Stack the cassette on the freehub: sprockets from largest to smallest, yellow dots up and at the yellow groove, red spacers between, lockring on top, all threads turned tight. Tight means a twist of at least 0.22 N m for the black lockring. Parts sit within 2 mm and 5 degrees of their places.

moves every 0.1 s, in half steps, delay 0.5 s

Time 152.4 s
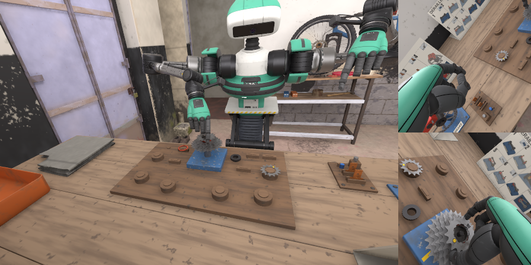C525 R498575399501600499510499401044t515507624i515587626m506545563r490543556l478542551e441514490 L609535387500600500568500573000t533422594i529390622m506460564r490462559l478463554e686524450

R503498499500496500500
hold
R501500503
R499500502500502500500
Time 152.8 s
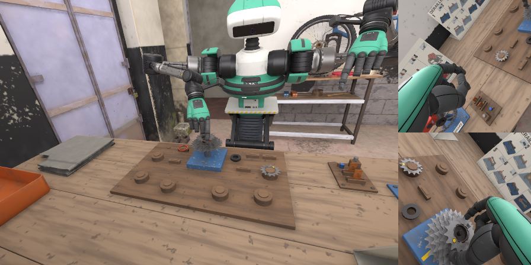C525 R497575399501600499510499401044t515507624i515587626m506545563r490543556l478542551e441514490 L609535387499600500568500573000t533422594i529390622m506460564r490462559l478463554e686524450

R497500501500506500500
R498500499500504500500
R500500500500500500500
R500500500500498500500
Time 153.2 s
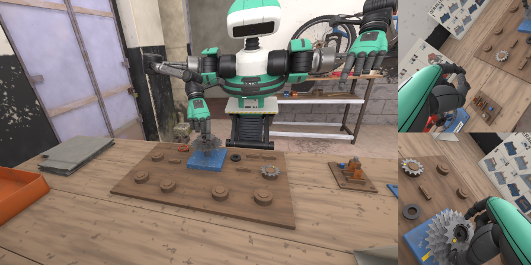C525 R498575399501600499511499401044t515507624i515586626m506545563r490543556l478542551e441514490 L609535387500600500568500573000t533422594i529390622m506460564r490462559l478463554e686524450

R500500500
hold
hold
Rt500505500i500496500
